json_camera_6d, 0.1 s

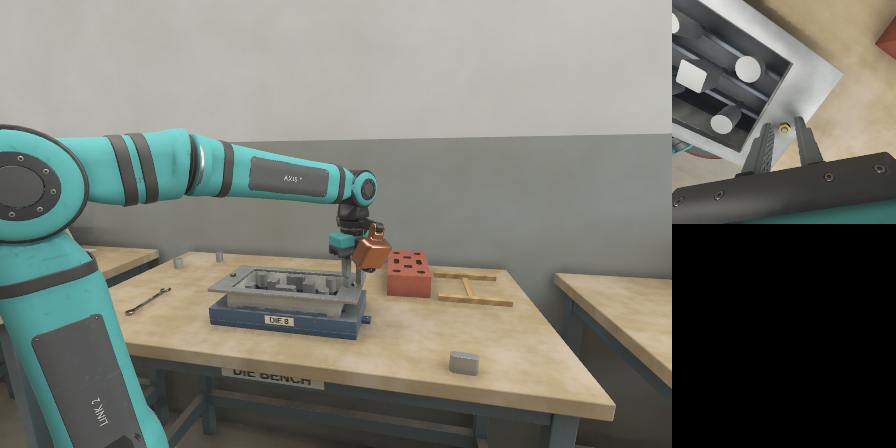R 43 136 792, 1 98 21, 84 -12 52, 27. Camera 408, -1 -98 -21
{"arm": {"position": [0.043, 0.136, 0.792], "rotation": [-0.538, -0.175, 0.825, 0.843, -0.124, 0.524], "gripper": 0.027}}

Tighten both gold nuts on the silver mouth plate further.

{"arm": {"position": [0.043, 0.132, 0.792], "rotation": [-0.535, -0.175, 0.827, 0.845, -0.123, 0.521], "gripper": 0.027}}
